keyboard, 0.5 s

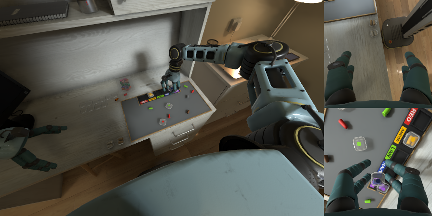R 45 494 449, -14 98 -17, -77 0 64, 29, tips 19 -23 131, 19 22 131, -19 23 131, -19 -23 131. L -382 398 92, 41 91 9, 21 1 -98, 112, tips 19 66 131, 19 -66 131, -19 -66 131, -19 66 131. Base. Head -22 57. Camera 562, 0 84 54, 100 0 0

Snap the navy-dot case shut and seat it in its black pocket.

R> a2 f3 w16 i2 q45 x1
